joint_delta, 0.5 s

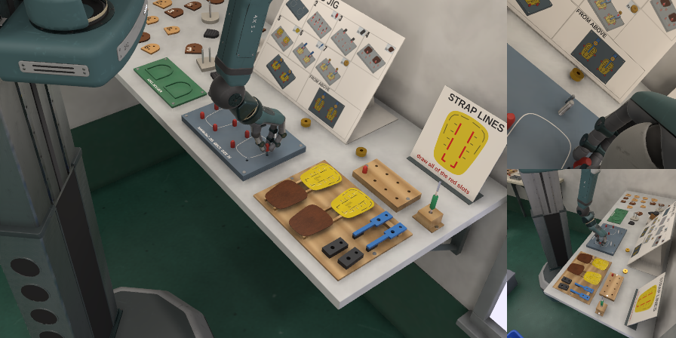R joints -35 85 110 -52 0, 381 243 871, 0 0 -100, 82 57 0, 3, tips 14 36 124, 24 54 126, 6 54 125. Torso joints 954. Base. Camera 444 -887 1823, -6 74 -67, 100 10 2

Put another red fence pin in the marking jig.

R499527471502501497t502510497i498493497m500497499 B500500500
